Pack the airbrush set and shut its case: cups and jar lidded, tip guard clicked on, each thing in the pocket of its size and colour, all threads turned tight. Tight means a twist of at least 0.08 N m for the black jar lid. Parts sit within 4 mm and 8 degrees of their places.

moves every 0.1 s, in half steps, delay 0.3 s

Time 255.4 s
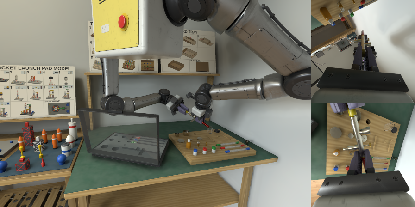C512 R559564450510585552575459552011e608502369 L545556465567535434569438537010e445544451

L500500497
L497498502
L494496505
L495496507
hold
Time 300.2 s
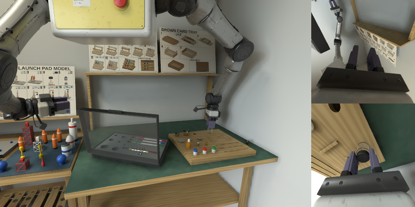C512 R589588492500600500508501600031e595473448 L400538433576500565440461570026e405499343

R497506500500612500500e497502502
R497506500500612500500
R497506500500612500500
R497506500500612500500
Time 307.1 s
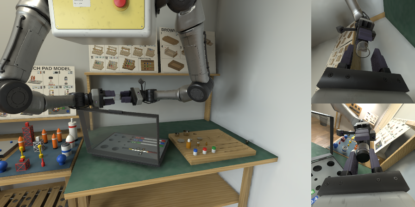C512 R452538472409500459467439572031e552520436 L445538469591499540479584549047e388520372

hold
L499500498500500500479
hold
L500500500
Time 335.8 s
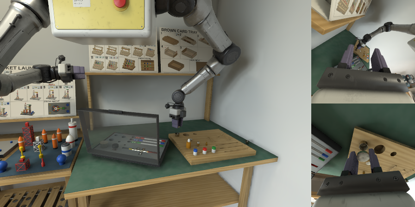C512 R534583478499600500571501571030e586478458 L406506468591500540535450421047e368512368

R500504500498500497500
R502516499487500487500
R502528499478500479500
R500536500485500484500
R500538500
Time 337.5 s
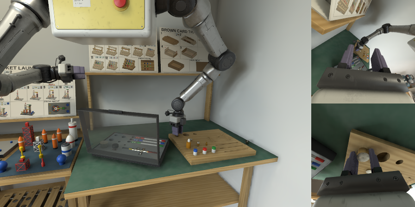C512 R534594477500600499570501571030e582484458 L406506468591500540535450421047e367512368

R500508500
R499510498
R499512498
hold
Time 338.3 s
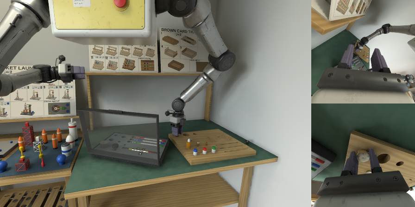C512 R534595477499600499570501571030e581485457 L406506468591500540535450421047e368512368

R487424500500496500500e528456503
R469402496500490500500e528448506
R433410486500486500500e503466520
R400430480500482500500e473492537
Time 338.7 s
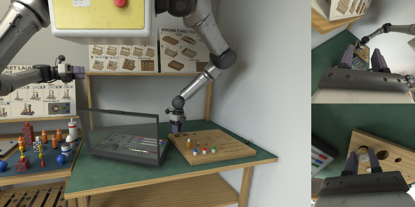C512 R534589477500600500570501571030e583482458 L406506468591500540535450421047e368512368

R377458472500480500500e446520548
R372478466498480501500e424536549
R371492459498480501500e410544548
R372498461500480500500
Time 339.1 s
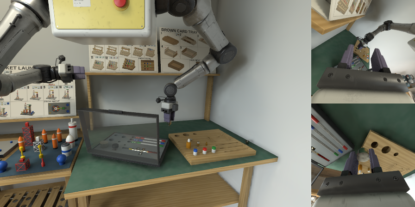C512 R518572474499600500562500579030e584476462 L406506468591500540535450421047e368512368

R371502462500480500500
R369506463500482500500
R370508467500482500500e376542524
R371512472500480500500e372534519
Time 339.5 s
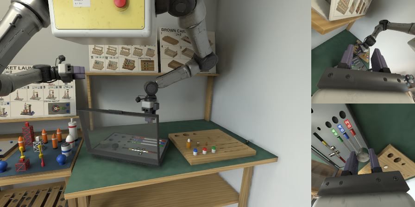C512 R490570465500600499549501587030e565485472 L406506468591500540535450421047e368512368

R371516482501480502500e372530509
R373522488500482503500e376528498
R397534492498484501500
R425546498500486500500
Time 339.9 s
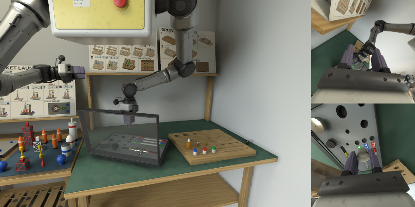C512 R462573459500600499536501593030e539494477 L406506468591500540535450421047e368512368

R458546498
R483536501
R498520501
hold
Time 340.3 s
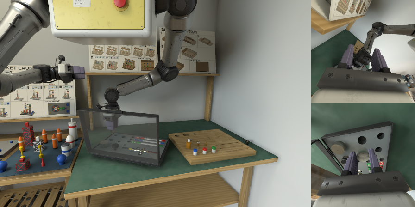C512 R442581458500600499526501597030e516500475 L406506468591500540535450421047e367512368

hold
hold
R500516500501500502500
R500530500501500504500
R502532499
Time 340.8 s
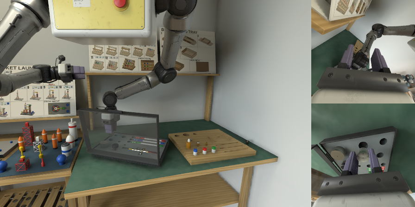C512 R441584458499600499526501597030e513502472 L406506468591500540535450421047e367512368

R503526500501500502500
R500518500
R499512498
R498508501
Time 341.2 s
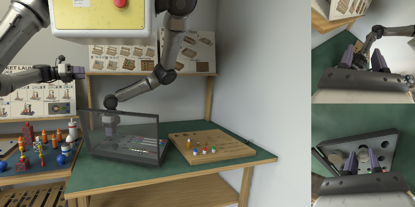C512 R441589458498600500526501597030e513504470 L406506468591500540535450421047e367512368

R500506500
hold
R500502500
hold
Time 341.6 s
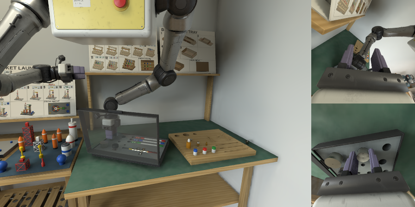C512 R441592458497600500526501597030e512506469 L406506468591500540535450421047e367512368

hold
R500502500
R500506500500500500510
R500506500500500500508
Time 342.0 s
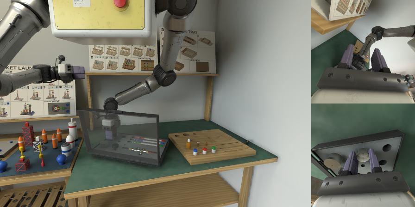C512 R441593458497600500526501597030e512506468 L406506468591500540535450421047e367512368

hold
hold
hold
hold
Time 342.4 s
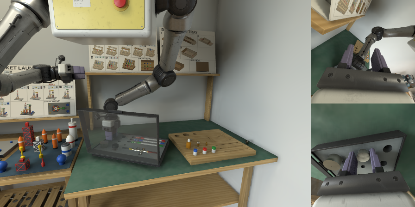C512 R441594458497600500526501597039e512506468 L406506468591500540535450421047e367512368

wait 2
R503478500e506486513
R513456500500500500494e520476525
R544440504e553468535
R579436504e585464537
R609442506e609458531
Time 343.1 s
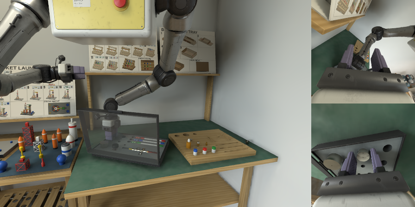C512 R441592457497600500526501597038e512505469 L406506468591500540535450421047e367512368

R623456508e619456518
R630468507e625456506
R633472507e624452496
R634476509499502498500e624450486
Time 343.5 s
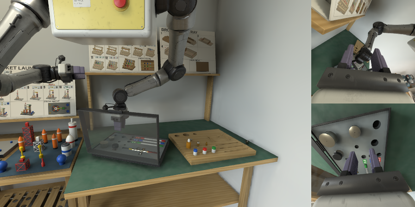C512 R456579458497600500526500597032e529498476 L406506468591500540535450421047e367512368

R631480511499508498500e620448474
R632482513500526497500e621454456
R634482512502544496500e621454440
R634482512503554495500e614456428
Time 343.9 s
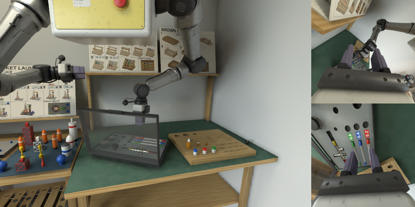C512 R484572460497600500526501597032e555487476 L406506468591500540535450421047e367512368

R632484513505554496500e605452423
R632486513503554498500e595450417
R634486515503554498500e584448413
R634484515505554496500e573448412
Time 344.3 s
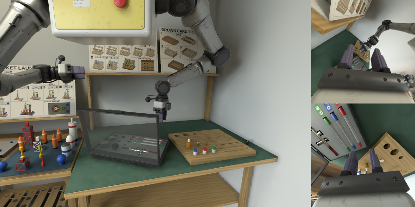C512 R512568463500600502552499585032e581477464 L406506468591500540535450421047e368512368

R632486513506554498500e562448413
R633488510504554499500e551452416
R634488509504554499500e542452421
R634486509507554499500
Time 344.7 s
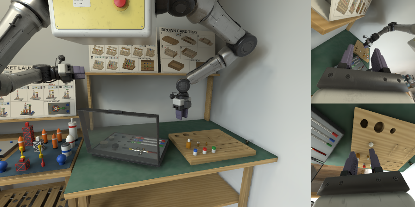C512 R541565466503600504581495558032e600466445 L406506468591500540535450421047e367512368

R633486507507554499500
R634490502506554501500
R632490500506552501500
R633490495506552501500
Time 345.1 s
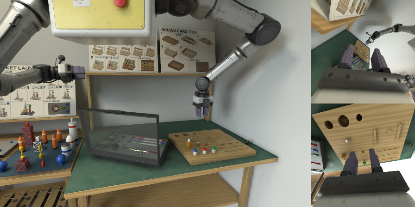C512 R570562468505600507598493521032e609456428 L406506468591500540535450421047e368512368

R632494490506554501500
R631506486508554501500
R624524484508552501500
R609556483507552502500e493526536
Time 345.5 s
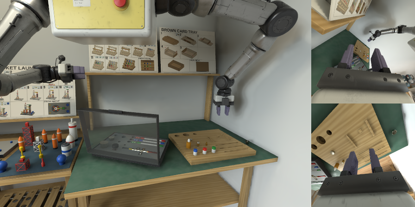C512 R599560468507599508598494481032e612450416 L406506468591500540535450421047e368512368

R585584489507550502500e484554561
R553592496506536501500
R525588493503520500500
R509568498500508500500
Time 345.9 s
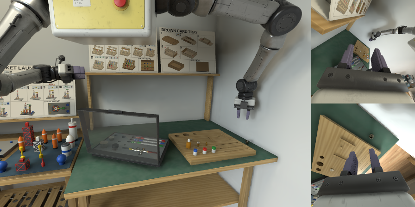C512 R625566464509599510582498443032e612452416 L406506468591500540535450421047e368512368

R500548500
R498526501
hold
R500500500
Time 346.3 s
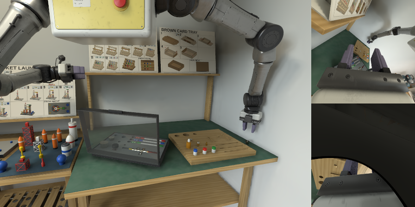C512 R633583464510599511570500429032e607466425 L406506468591500540535450421047e368512368

hold
R500502500
R500514497
R499526496
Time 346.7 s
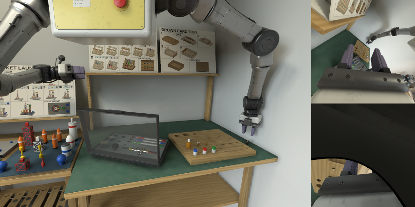C512 R633586464511599510571500429032e606469426 L406506468591500540535450421047e368512368

R499538496
R499544498
R499538498
R500526500
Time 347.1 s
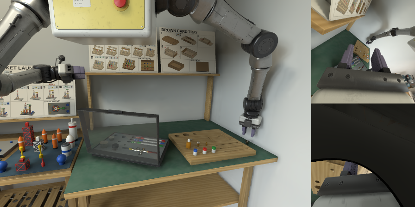C512 R633589463510599510571500429032e605472427 L406506468591500540535450421047e368512368

R503512500
hold
hold
R500500500500500500483
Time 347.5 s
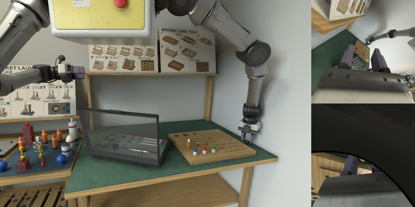C512 R633597463510599510571500429032e600481427 L406506468591500540535450421047e368512368

hold
R500502500
hold
hold
hold
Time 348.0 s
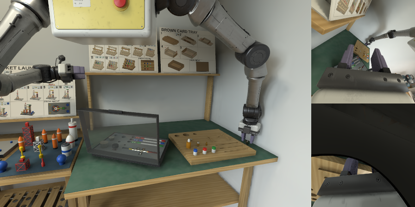C512 R633597463510599510571500429032e600481427 L406506468591500540535450421047e368512368

hold
hold
R500500500500500500495
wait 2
R500478500
R496452501500496500500
R486418501494476499500e542404495
